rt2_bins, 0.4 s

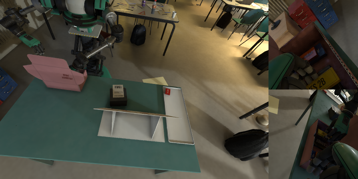R 456 -171 941, 1 0 -100, 17 98 0, 12, tips 15 33 124, 21 59 125, 4 61 125, -12 61 121, -28 62 109. L 559 88 845, 0 0 -100, -1 100 0, 25, tips 15 -25 125, 21 -65 126, 4 -65 125, -12 -64 122, -27 -62 109. Base. Camera 1169 501 1557, -62 5 -78, -8 99 13

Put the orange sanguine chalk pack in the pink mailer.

0 128 128 128 128 128 128 237 128 126 129 128 131 128 128 127 128 128 128 128 128 128 128 129 128 104 128 128 128 229 128 128 128 128 128 128 128 128 128 128 128 128 128 128 128 128 128 128
